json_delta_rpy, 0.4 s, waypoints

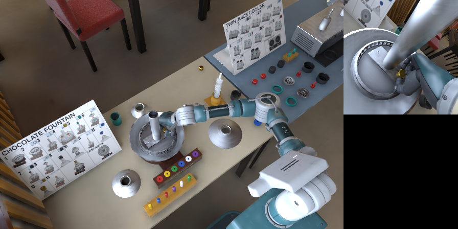R 606 8 81, -7 8 -99, 96 28 -4, 15, tips 18 26 106, 17 68 108, 6 44 74, -10 40 66, -22 39 59. Base. Camera 94 300 1222, 43 -28 -86, -59 -81 -3

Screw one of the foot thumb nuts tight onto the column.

{"arm": {"position": {"x": -0.8, "y": -0.2, "z": 1.4}, "rotation": {"roll": -0.1, "pitch": -0.4, "yaw": 0.5}, "grip": 0.00, "thumb": {"thumb_x": 0.5, "thumb_y": 8.7, "thumb_z": -2.6}, "index": {"index_x": 1.7, "index_y": -10.9, "index_z": -3.5}, "middle": {"middle_x": 0.0, "middle_y": 0.0, "middle_z": -1.4}, "ring": {"ring_x": 0.0, "ring_y": 0.0, "ring_z": -0.8}, "little": {"little_x": 0.2, "little_y": 0.0, "little_z": -0.4}}}
